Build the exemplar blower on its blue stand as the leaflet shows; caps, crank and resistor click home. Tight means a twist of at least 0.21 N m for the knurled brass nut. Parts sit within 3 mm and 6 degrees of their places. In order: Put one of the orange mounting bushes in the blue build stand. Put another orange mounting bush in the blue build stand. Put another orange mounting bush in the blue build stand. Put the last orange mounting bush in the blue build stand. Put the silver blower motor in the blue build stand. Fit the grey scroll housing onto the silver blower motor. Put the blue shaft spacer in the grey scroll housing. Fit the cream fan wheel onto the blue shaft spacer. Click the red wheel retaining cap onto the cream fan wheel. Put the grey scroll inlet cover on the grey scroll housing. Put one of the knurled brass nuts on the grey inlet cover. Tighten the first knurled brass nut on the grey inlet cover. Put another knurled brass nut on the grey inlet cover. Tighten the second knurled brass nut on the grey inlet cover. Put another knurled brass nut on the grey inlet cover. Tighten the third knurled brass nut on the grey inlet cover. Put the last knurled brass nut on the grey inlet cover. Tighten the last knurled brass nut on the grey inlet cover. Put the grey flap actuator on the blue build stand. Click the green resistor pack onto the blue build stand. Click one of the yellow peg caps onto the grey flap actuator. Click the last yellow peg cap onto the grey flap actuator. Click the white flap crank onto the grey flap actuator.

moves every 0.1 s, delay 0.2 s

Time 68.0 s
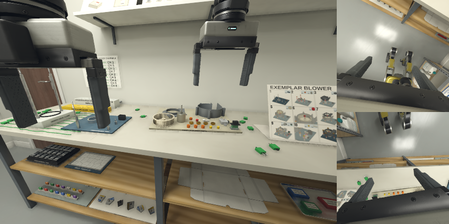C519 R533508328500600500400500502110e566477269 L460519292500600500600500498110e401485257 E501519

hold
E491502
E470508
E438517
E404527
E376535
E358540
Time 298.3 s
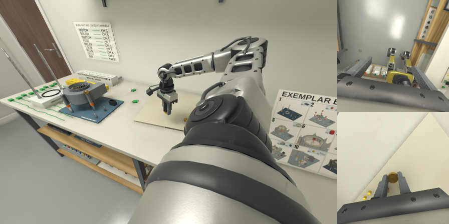C538 R498599378500600500439500579026e557521345 L425514217500600500540500592110e434479148 E434538

R468483485499482500500
R468484485500482500500
R468484485500482500500
R468483485500481500500
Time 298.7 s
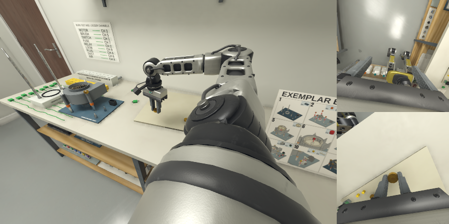C538 R483591370500600500418500557026e551528349 L425514217500600500540500592110e434479148 E434538

R468483486500482501500
R469484487500483501500
R472486487500484500500
R478489490500487500500
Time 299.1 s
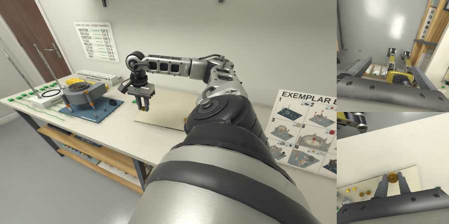C538 R469584364500600500405500532026e540536352 L425514217500600500540500592110e434479148 E434538

R484492492500488500500
R492495496500478500500
R497498499500466500500
R500500500500459500500
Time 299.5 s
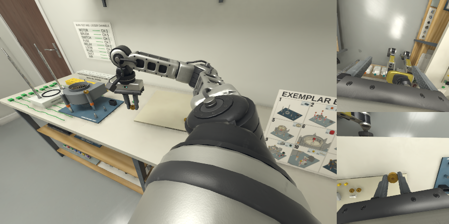C538 R460579360500600500401500512026e530541354 L425514217500600500540500592110e434479148 E434538

R500501500500458500500
R500500500500458500500
R500500500500461500500
R500500500500475500500
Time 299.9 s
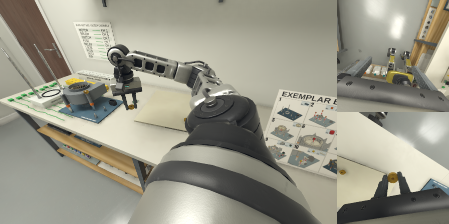C538 R459579359500600500409500458026e529541354 L425514217500600500540500592110e434479148 E434538

hold
hold
R500500500500500500500
hold
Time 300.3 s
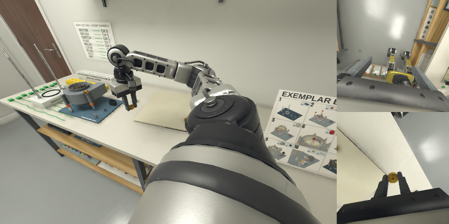C538 R459579359500600500431500428026e529541354 L425514217500600500540500592110e434479148 E434538

B501500500
B505500500
B512500500
B521500501
B529500501
B537500501
